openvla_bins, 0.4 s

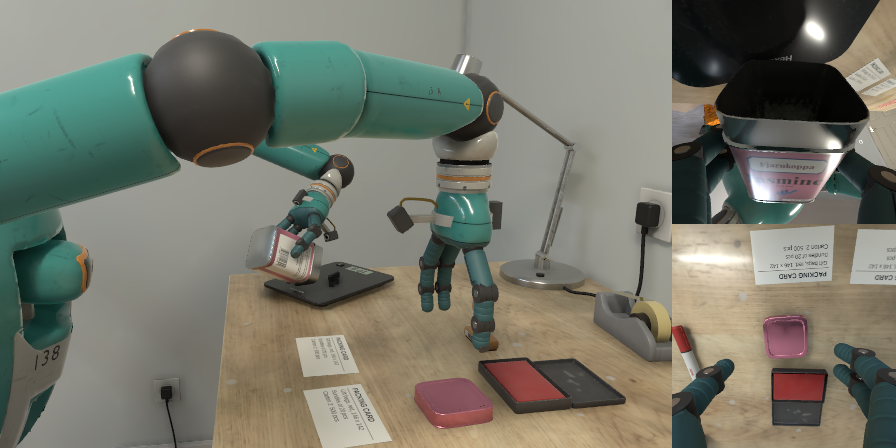R 139 106 627, 0 98 20, -23 -20 95, 100, tips 0 -59 145, 12 58 147, -12 58 147. L -99 55 990, -43 69 -58, 68 -17 -71, 66, tips 0 44 145, 12 -40 146, -12 -40 146. Camera 1234, 0 -98 -21

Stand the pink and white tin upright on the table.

128 128 128 128 128 128 203 128 128 128 128 128 128 128 128 128 132 115 121 135 130 119 105 128 128 128 128 128 128 128 128 128
